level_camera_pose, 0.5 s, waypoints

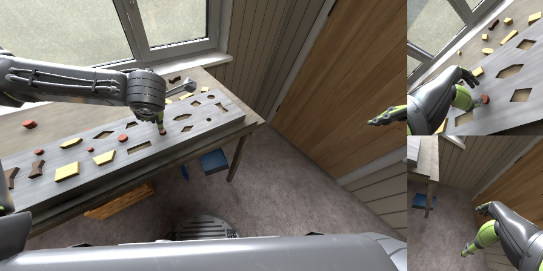R 458 264 201, 0 100 1, 12 -1 99, 96, tips 15 -12 123, 21 106 124, 4 106 125, -13 107 122, -28 104 102. L -157 337 324, -4 100 4, 54 6 -84, 30, tips 14 -25 124, 24 -69 125, 6 -69 125, -10 -41 64, -22 -40 58. Base. Head -2 51. Camera 424, 0 78 63, 100 0 0
R614566300500600501512499599096t500500500i500500500m500500500r500500500l500500500 L461584331496600504554506416030t500500500i500500500m500500500r500500500l500500500 B500500500 E500500

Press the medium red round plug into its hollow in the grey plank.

R615566300 L461588331496600505554506416029r500501501l500500501
